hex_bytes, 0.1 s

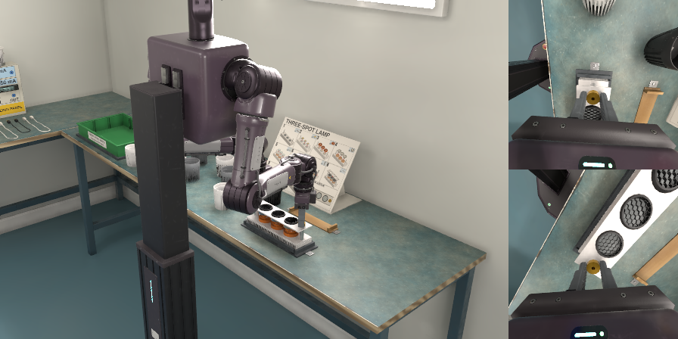R 162 909 1660, 0 100 -1, 13 1 99, 25. L 11 909 1836, 0 100 0, 77 0 64, 25. Base. Camera 1018, 0 40 92, 100 0 0

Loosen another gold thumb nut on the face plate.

8008008008007FE58ADDC8008008007FF800569D9C800800800
